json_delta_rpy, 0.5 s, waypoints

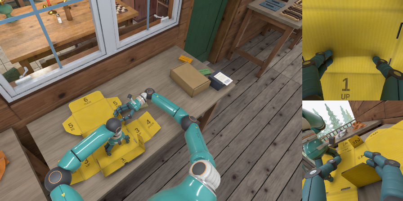R 635 -135 87, -4 99 -17, 93 -3 -37, 58, tips 0 -37 145, 12 35 146, -12 42 146. L 510 -45 19, 0 1 -100, -7 -100 -1, 99, tips 0 59 146, 12 -57 147, -12 -57 147. Base. Camera 74 113 1006, 47 -40 -79, -61 -79 4

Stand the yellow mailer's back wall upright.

{"right": {"position": {"x": -53.1, "y": 4.1, "z": 25.4}, "rotation": {"roll": 3.7, "pitch": -3.9, "yaw": -1.5}, "grip": 0.33, "thumb": {"thumb_x": 0.0, "thumb_y": -0.1, "thumb_z": -0.6}, "index": {"index_x": 0.0, "index_y": 0.4, "index_z": 0.0}, "middle": {"middle_x": 0.0, "middle_y": -11.5, "middle_z": 0.0}}, "left": {"position": {"x": 0.9, "y": 2.6, "z": -12.3}, "rotation": {"roll": 1.1, "pitch": 0.1, "yaw": 0.3}, "grip": 0.66, "thumb": {"thumb_x": 0.0, "thumb_y": -6.0, "thumb_z": 0.0}, "index": {"index_x": 0.0, "index_y": 0.2, "index_z": 0.1}, "middle": {"middle_x": 0.0, "middle_y": 5.0, "middle_z": 0.0}}}
